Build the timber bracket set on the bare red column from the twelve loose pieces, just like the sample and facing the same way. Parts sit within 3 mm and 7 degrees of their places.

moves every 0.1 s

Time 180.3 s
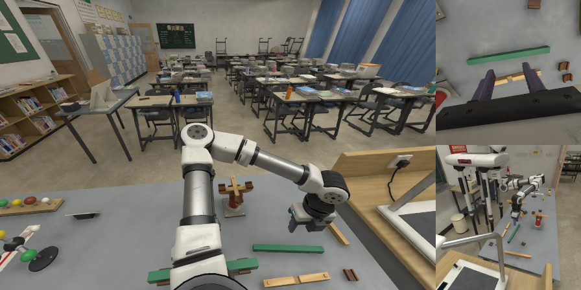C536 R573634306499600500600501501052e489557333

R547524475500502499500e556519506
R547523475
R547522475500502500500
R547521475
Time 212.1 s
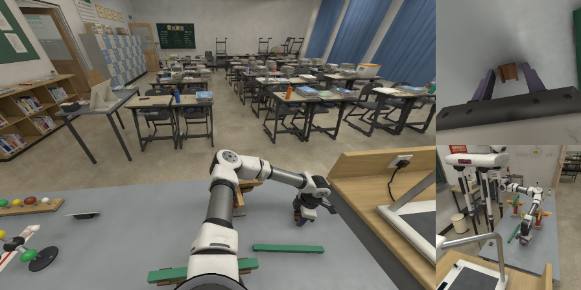C536 R593668334500600500473500404045e506583336

hold
R500500500500500500462
hold
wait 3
R499488500500499500500e496496501
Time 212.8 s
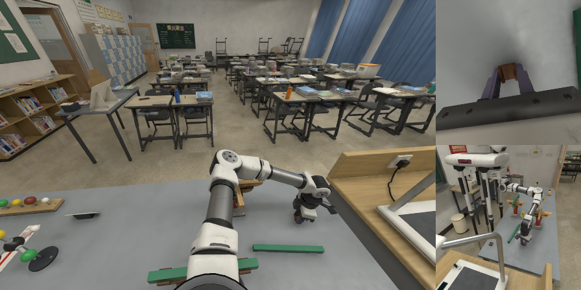C536 R593668334500600500473500404029e506583336

R496475501e492489501
R488462504500497500500
R481455508500494500500
R473456510500493500500
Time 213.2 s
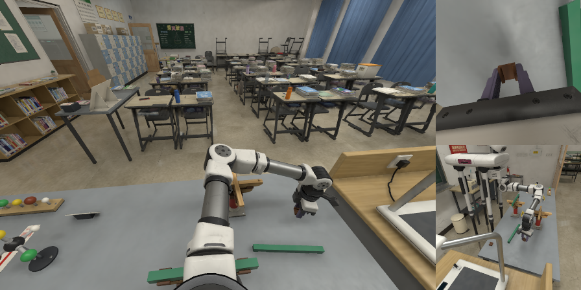C536 R589655336500600500477500403029e500575336

R468457511500493500500
R465458512500493500500
R465457512500493501500
R467456513499493501500
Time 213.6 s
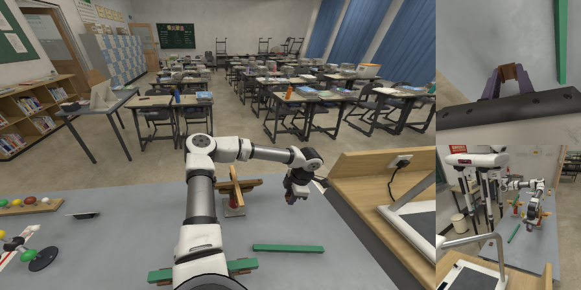C536 R575637341500600501487501401029e485565334

R469455513499493500500
R470455513500493500500
R470456512500493500500
R466461512500493501500
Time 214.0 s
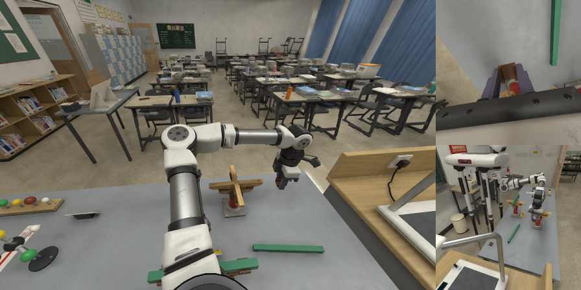C536 R563618346501600500497500400029e473555329

R462470512500493501500
R463488511500494500500
R468503510500495500500
R479512507500497500500
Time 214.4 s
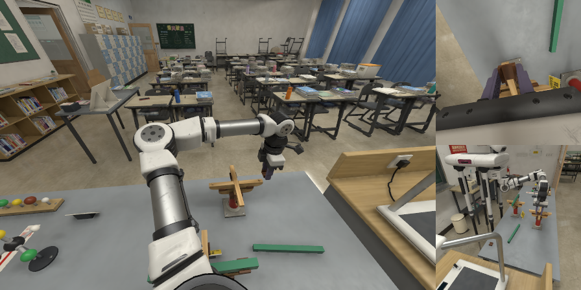C536 R548612351500600500506500400029e461552324

R488512504500498500500
R496508501
hold
hold
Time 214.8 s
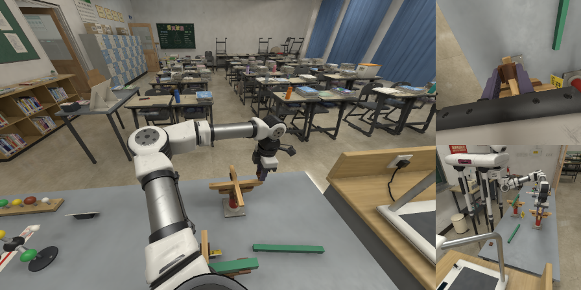C536 R545615352500600500508500400029e458554323

hold
R500505501499500501500
R499510501
R500512501
R500509500
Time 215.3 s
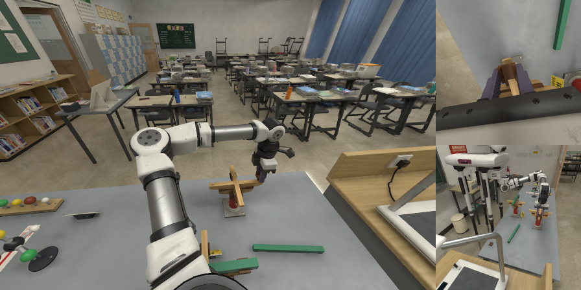C536 R545618352500600499508499400029e459555324

R500507500
R499505500
R500503500
hold
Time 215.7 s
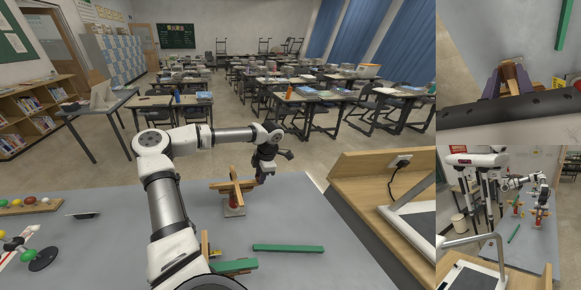C536 R545620352500600499508499400029e459556324

hold
R500500500
R500500500500500500515
hold
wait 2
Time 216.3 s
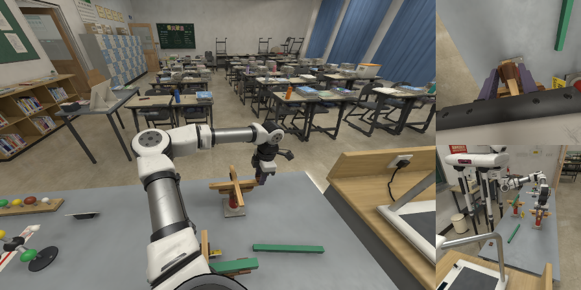C536 R545620352500600499508500400044e459556324

hold
hold
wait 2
R500488500
R500476499500502500508
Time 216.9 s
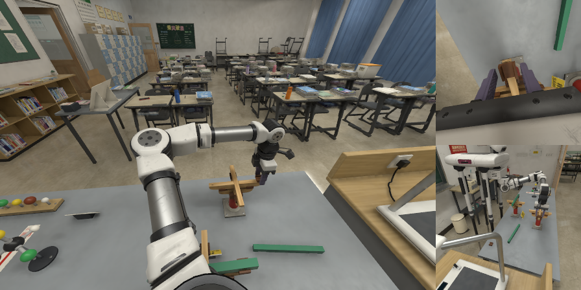C536 R545619352500600499508499400044e459556324

R503470496500506500500
R508473492500510500500
R518485481500514500500
R528499471500516500500
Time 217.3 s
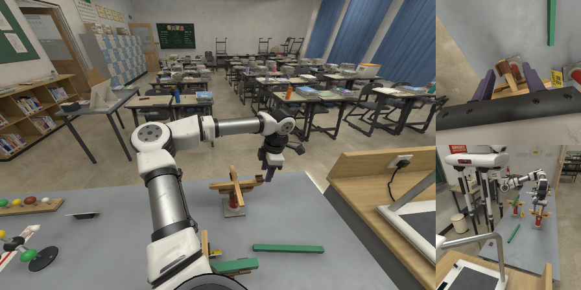C536 R550609347500600500492500400052e461551324

R535510464500517500500
R537515462500518500500
R537518462500519500500
R536519462500519500500
